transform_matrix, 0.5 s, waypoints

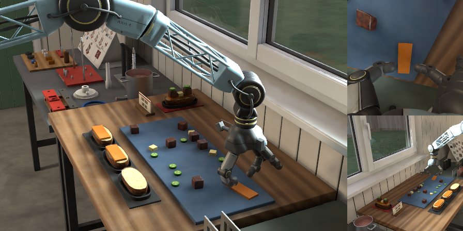R 888 -328 49, 2 1 -100, 98 18 2, 42, tips 0 -34 158, 30 124 157, 0 32 160, -30 123 158. Base. Camera 126 -1288 800, 44 79 -42, 87 -49 0
matrix: -0.181 0.983 0.018 0.888 0.984 0.181 0.005 -0.328 0.002 0.019 -1.000 0.049; gripper: 0.042; thumb: 0.000 -0.034 0.158; index: 0.030 0.124 0.157; middle: 0.000 0.032 0.160; ring: -0.030 0.123 0.158
base: 0.000 0.000 0.000

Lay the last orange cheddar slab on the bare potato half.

matrix: -0.181 0.983 0.019 0.887 0.984 0.181 0.004 -0.327 0.001 0.020 -1.000 0.021; gripper: 0.038; thumb: 0.000 -0.030 0.158; middle: 0.000 0.029 0.160; ring: -0.030 0.125 0.157
